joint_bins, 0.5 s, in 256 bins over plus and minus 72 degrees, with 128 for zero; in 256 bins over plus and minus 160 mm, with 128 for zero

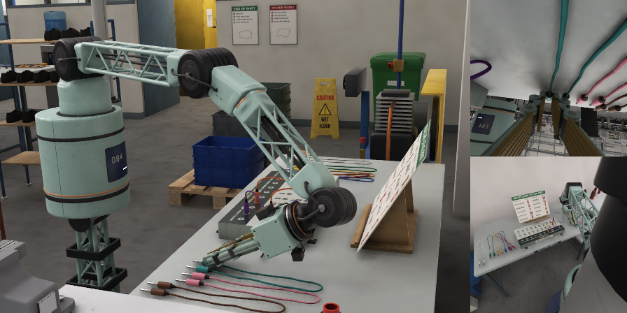R joints 26 86 43 -19 108 -18, 674 -439 26, -86 7 -50, -8 -100 -1, 13. Torso joints 235. Base. Camera 1190 -1620 633, -35 90 -26, 94 35 -4

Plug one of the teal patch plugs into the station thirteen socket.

131 104 158 135 103 128 0 128 128 128 128
